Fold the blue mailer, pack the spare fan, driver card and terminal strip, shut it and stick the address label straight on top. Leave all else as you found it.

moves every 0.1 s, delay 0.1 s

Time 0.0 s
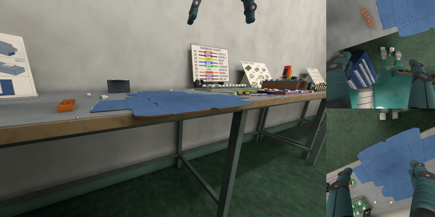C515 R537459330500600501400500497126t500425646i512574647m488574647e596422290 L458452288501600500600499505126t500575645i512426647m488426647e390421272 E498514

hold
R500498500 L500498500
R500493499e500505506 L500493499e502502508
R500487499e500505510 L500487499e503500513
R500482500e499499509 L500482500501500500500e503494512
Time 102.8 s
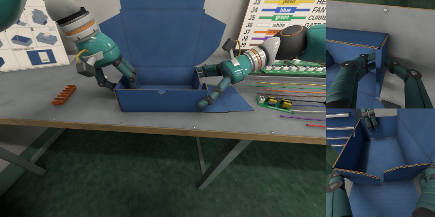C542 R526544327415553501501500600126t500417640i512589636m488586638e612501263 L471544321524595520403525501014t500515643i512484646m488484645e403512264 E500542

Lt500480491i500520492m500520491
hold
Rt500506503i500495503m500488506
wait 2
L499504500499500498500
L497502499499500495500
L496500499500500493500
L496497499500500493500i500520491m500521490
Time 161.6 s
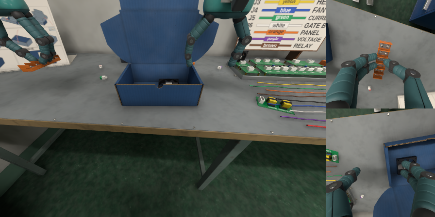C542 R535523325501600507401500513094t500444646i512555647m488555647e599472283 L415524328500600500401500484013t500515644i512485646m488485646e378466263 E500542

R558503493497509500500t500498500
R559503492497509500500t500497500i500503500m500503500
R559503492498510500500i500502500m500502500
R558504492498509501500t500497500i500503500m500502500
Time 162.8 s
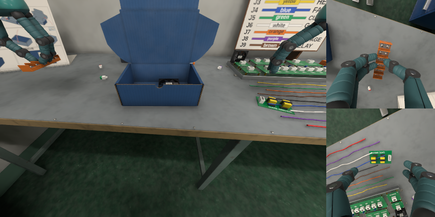C542 R587526317500600500409500541104t500439646i512560647m488560647e629465256 L415524328500600500401500484013t500515644i512485646m488485646e378466263 E500542

hold
R501520501500502500500
R501540502500503500500t500501500
R501547500i500499500m500499500
R501540500i500499500m500501500
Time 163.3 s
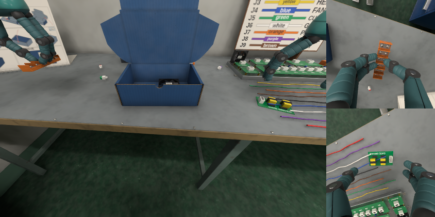C542 R587537318500600499410501543103t500439646i512560647m488560647e628471256 L415524328500600500401500484013t500515644i512485646m488485646e378466263 E500542

R500532500t500504500i500497500m500497500
R500525499t500501500i500499500m500500499
R500514500t500505501i500496501m500496501
Rt500499500i500501500m500499500
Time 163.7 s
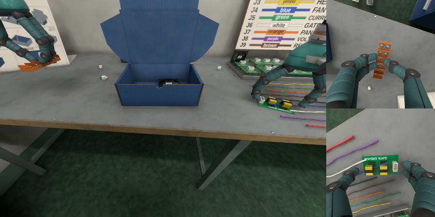C542 R588549318500600499410500543099t500442646i512558647m488558647e627476257 L415524328500600500401500484013t500515644i512485646m488485646e378466263 E500542

Ri500501500m500499500
Rm500501499
Rt500503500i500497500m500497500
Rt500512500i500489500m500488500
Ri500489500m500487500
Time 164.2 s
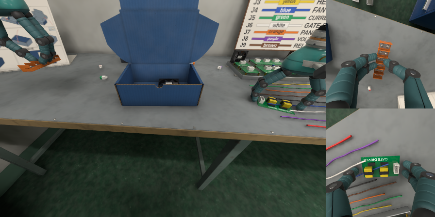C542 R588550318500600500410500543097t500442646i512557647m488556646e627477256 L415524328500600500401500484013t500515644i512485646m488485646e378466263 E500542

Rt500509500i500489500m500488500
Rt500505500i500489500m500489500
Rt500494500i500500499m500499500
Rt500499500i500499500m500497500
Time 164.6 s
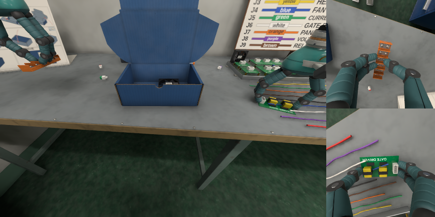C542 R588550318500600500410500543076t500451646i512545647m488544647e627477256 L415524328500600500401500484013t500515644i512485646m488485646e378466263 E500542

Rt500506500i500497500m500495500
Rt500515499i500487499m500486499
hold
Rt500513499i500488499m500485498
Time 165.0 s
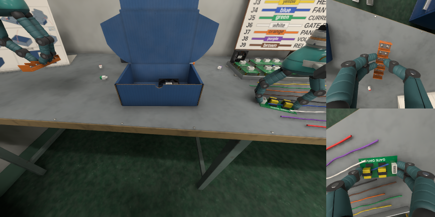C542 R588550318500600500410500543073t500452646i512542646m488542647e627476256 L415524328500600500401500484013t500515644i512485646m488485646e378466263 E500542

Rt500514499m500485498
hold
Rm500487499
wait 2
R489499501
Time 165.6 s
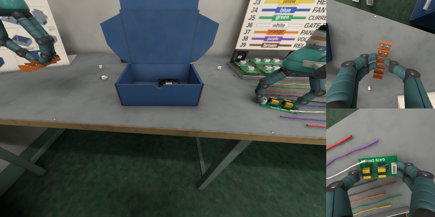C542 R588550318500600500410500543073t500451646i512541646m488541647e627477256 L415524328500600500401500484013t500515644i512485646m488485646e378466263 E500542

R478498502
R471497502
R470496502
R470490503
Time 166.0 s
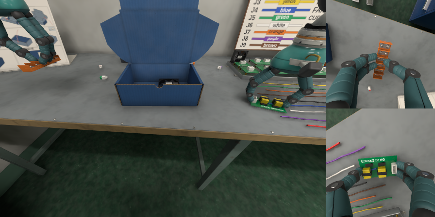C542 R578549318500600500410500543073t500451646i512541646m488541647e624478260 L415524328500600500401500484013t500515644i512485646m488485646e378466263 E500542

R472482503
R476470503e491488514
R480461502
R484455502
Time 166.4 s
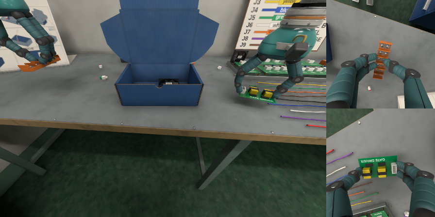C542 R567539319500600500410500543073t500451646i512541646m488541647e620477266 L415524328500600500401500484013t500515644i512485646m488485646e378466263 E500542

R488457501
R493473501
R498491500
hold
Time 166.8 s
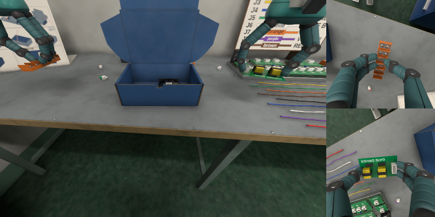C542 R563525320500600500410500543073t500451646i512541646m488541647e618470269 L415524328500600500401500484013t500515644i512485646m488485646e378466263 E500542

hold
hold
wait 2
R477500503500496500500
R455501505500491500500
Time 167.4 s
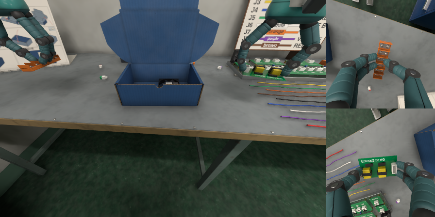C542 R562525320500600500410500543073t500451646i512541646m488541647e618470269 L415523328500600500401500484013t500515644i512485646m488485646e378466263 E500542

R444502505500489500500
R445502505500489500500
R446501505500489500500
R446502505500489500500
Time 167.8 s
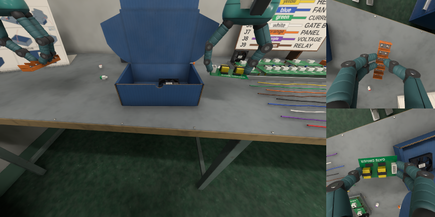C542 R539526322500600499404501527073t500451646i512541646m488541647e603474280 L415524328500600500401500484013t500515644i512485646m488485646e378466263 E500542

R446502505501489500500e457500520
R447502505501489500500e456498517
R447501505500488501500
R450501504500489501500
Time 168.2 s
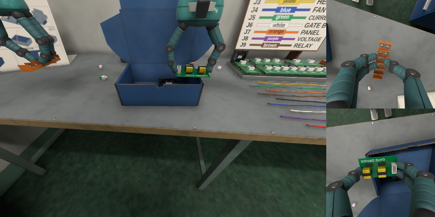C542 R516526324501600500401501511073t500451646i512541646m488541647e584475289 L415523328500600500401500484013t500515644i512485646m488485646e378466263 E500542

R469501502
R489500501501498500500
hold
R501500500
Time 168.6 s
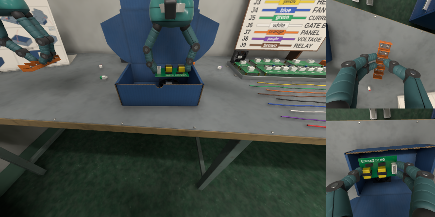C542 R504527325501600500400501503073t500451646i512541646m488541647e571475292 L415524328500600500401500484013t500515644i512485646m488485646e378466263 E500542

hold
hold
hold
hold
R500514499
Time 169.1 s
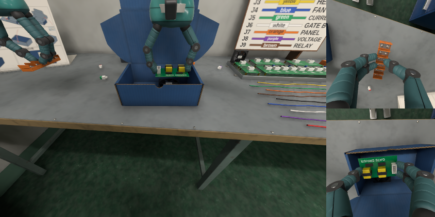C542 R505527325501600500400501503073t500451646i512541646m488541647e571475292 L415524328500600500401500484013t500515644i512485646m488485646e378466263 E500542

R500528498500500501500
R500534498 L500500500
R500532499
R500529499
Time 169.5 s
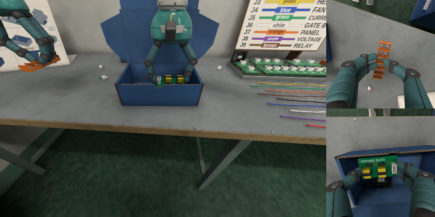C542 R504536325500600500400500503073t500451646i512541646m488541647e571480291 L415524328500600500401500484013t500515644i512485646m488485646e378466263 E500542

R500524500
R500518500
R501514500
R501507500
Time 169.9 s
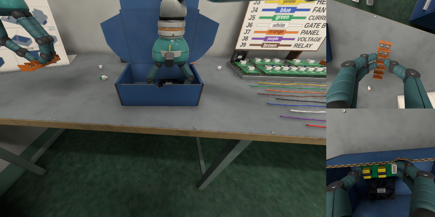C542 R504547325500600500400500503073t500451646i512541646m488541647e571485290 L415523328500600500401500484013t500515644i512485646m488485646e378466263 E500542

R500502500
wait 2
Rt500507500i500495500m500493500
Rt500499500i500499500m500499500
Rt500498500i500501500m500501500
Rt500497500i500503500m500503500
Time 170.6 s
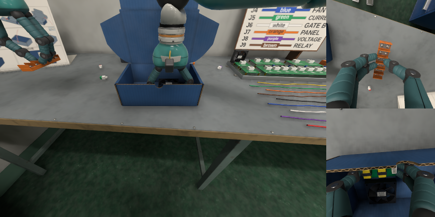C542 R505549325500600500400500503075t500450645i512541647m488542647e571487289 L415523328500600500401500484013t500515644i512485646m488485646e378466263 E500542

Rt500497500i500504500m500504500
Rt500494500i500510500m500510500
Rt500497500m500508500
Rt500501500
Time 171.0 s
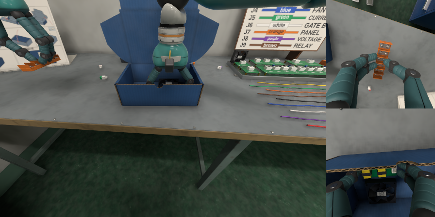C542 R505549325500600500400500503086t500445646i512548647m488548647e571486289 L415523328500600500401500484013t500515644i512485646m488485646e378466263 E500542

Rt500502500
Rt500502500
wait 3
R500483500
R500466500t500501500i500499500
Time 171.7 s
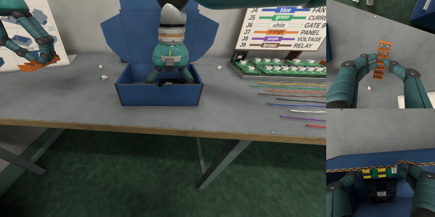C542 R505548325500600500400500503088t500447646i512552647m488551647e571486289 L415523328500600500401500484013t500515644i512485646m488485646e378466263 E500542

R502455500t500505500i500496500m500497500e506474506
R507453498500499500500t500503500
R518453495503491500500t500505500i500496500m500496500
R528458492505482500500t500513500i500490500m500490500 L504499500
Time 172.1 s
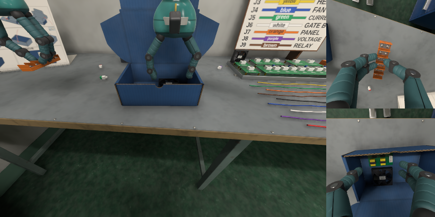C542 R507529324500600501400500501082t500450646i512549646m488549647e574477292 L415523328500600500401500484013t500515644i512485646m488485646e378466263 E500542

R536463490507477499500t500502500i500496500m500496500 L523499499
R539466490509474499500t500501500i500496500m500496500 L544499499e516502518
R535469493509473500500t500498500m500499500 L553499500500501500500e522503523
R528471497509473500500i500498500m500497500 L554500501e525505524
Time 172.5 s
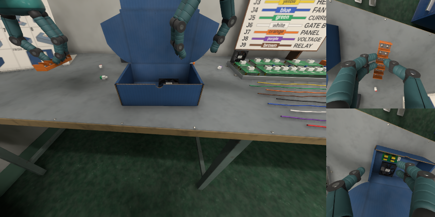C542 R522513320498599514406503466072t500455646i512543647m488544647e591468288 L427523328500600500401500484013t500515644i512485645m488485646e381466267 E500542

R521473501509472499500t500503500 L553503503
R517473504509472499500t500504500i500496500m500497500 L553503505
R516473506509472499500t500514498i500489499m500490499 L553502506500501500500
R516474506509472499500t500505500i500496500m500496500 L554503506
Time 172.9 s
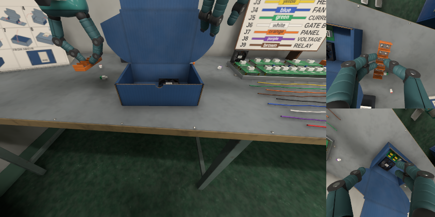C542 R531501321491596525428511431066t500457646i512541647m488541647e604461281 L451524330500600500401500485013t500515644i512485645m488485646e394469278 E500542

R516474505509472500500t500506500i500495500m500495500 L554503506
R516474505510472500500t500500501i500500501m500499500 L553503505
R516473506510472500500t500499500m500499500 L553503505501501499500
R516473506510472500500t500501500 L550503505
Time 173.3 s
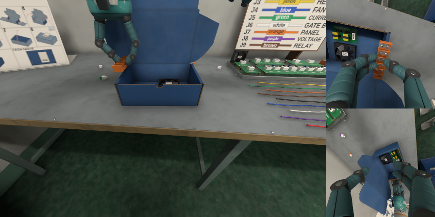C542 R538489323479592533462523410054t500464646i512535647m488535647e613457274 L474525332499600499401499485013t500515644i512485645m488485646e412472287 E500542

R516474506510472500500t500501500i500499500m500499500 L531502503
R515476506509474500500 L511501501
R508485503506484499500
R502495501i500499500
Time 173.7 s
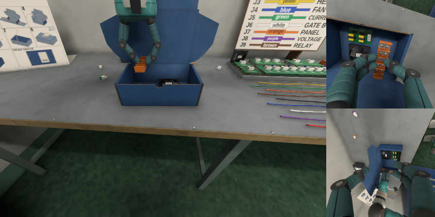C542 R544478326466588535498536407053t500465645i512535647m488535647e620455267 L485526333500600500401500486013t500515644i512485645m488485646e423473291 E500542

R500500500500499500500
hold
hold
hold
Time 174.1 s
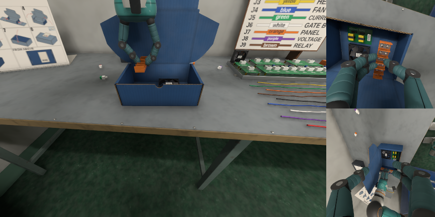C542 R544478326466588534500536407052t500465645i512534647m488535647e621455266 L485526333500600500401500486013t500515644i512485645m488485646e423473291 E500542

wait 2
L500514501e502503500
L501529501500500501500e503510499
L501536501
L501535500
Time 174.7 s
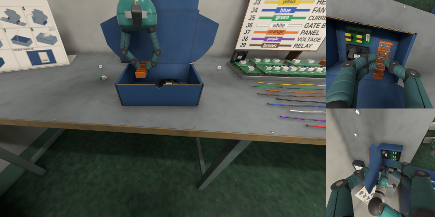C542 R544478326466588534500536407052t500465645i512534647m488535647e621455266 L485532334499600500401500486012t500515644i512485645m488485646e424475291 E500542

L501529500
L500525499
L500520500
L500515500
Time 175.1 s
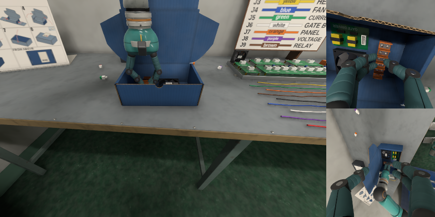C542 R544478326466588534500536407052t500465645i512534647m488535647e621455266 L485546333499600500401499486012t500515644i512485645m488485646e425482290 E500542

L500507500
L500502500
hold
hold
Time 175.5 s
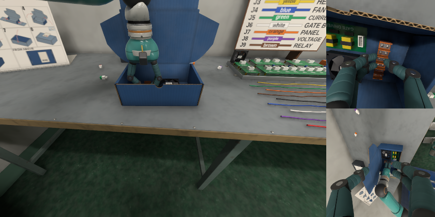C542 R544478326466588534500536407052t500465645i512534647m488535647e621455266 L485550334499600500401499486013t500515644i512485645m488486646e426484289 E500542

Lt500492497i500505498m500506498
Lt500501499i500498500m500499499
Lt500510501i500491501m500490501
Lt500513501i500488501m500488501
Lt500514501m500488501
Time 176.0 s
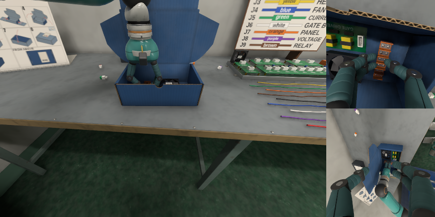C542 R544478326466588534500536407052t500465645i512534647m488535647e621455266 L485550334499600500401499486021t500519644i512481646m488482646e426484289 E500542

Lt500511501m500494500
Lt500508501
hold
hold
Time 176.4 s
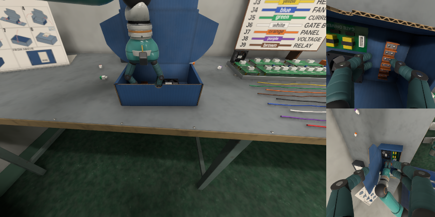C542 R544478326466588534500536407052t500465645i512534647m488535647e621455266 L485550334499600500401499486040t500530645i512473647m488473646e426484289 E500542

hold
Lt500502500
Lt500501500
hold
Lt500500501
Lt500499500
hold
Lt500499500
hold
Lt500499500
L500499500
L500496500t500499500
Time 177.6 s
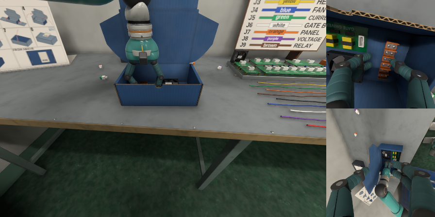C542 R544478326466588534500536407052t500465645i512534647m488535647e621455266 L485549334499600500401499486039t500529646i512473647m488473646e426484289 E500542

L500492500t500499500
L500491500
L500493500
hold
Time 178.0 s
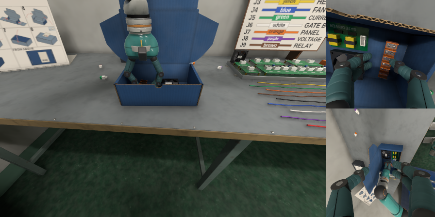C542 R544478326466588534500536407052t500465645i512534647m488535647e621455266 L485547333499600500401499486038t500528646i512473647m488473646e425483289 E500542

hold
hold
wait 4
L501501500500500498500t500498499i500501500m500501500
L502503500500500497500t500492498i500505499m500505499
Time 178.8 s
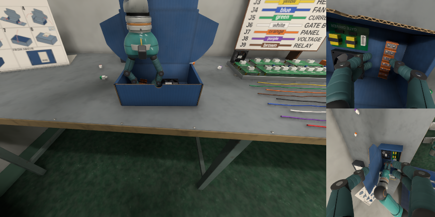C542 R544478326466588534500536407052t500465645i512534647m488535647e621455266 L485546333500600500401500486038t500528646i512473647m488473646e425482289 E500542

L501504500500500497500t500484495i500512497m500512497
L502504500500500497500t500482494i500514496m500514496
L502503499500500496500t500479492i500518495m500517495
L502503499500500495500t500485494m500513496
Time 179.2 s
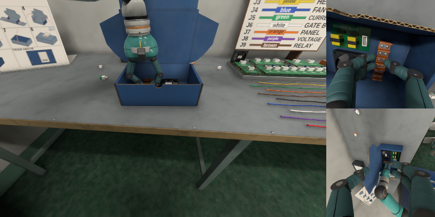C542 R544478326466588534500536407052t500465645i512534647m488535647e621455266 L486548334504600500401504486014t500514642i512483644m488484644e424484289 E500542

L502503500500500495500t500482492i500515495m500514495
L502502500500500494500
L502501499500500491500i500513495m500513495
L502501499500500489500t500483491
